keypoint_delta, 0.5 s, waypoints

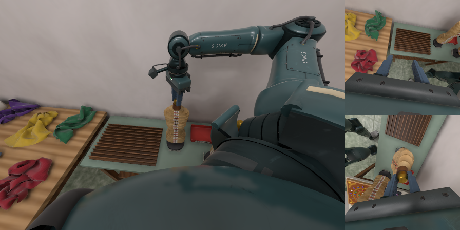R 18 317 375, 0 100 0, -43 0 90, 27. L -461 253 81, 12 77 63, 98 0 -19, 53. Base. Head -40 47. Camera 1432, 0 74 68, 100 0 0

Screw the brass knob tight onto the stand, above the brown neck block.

R500500502504500488496500508 L500500500 B500500500
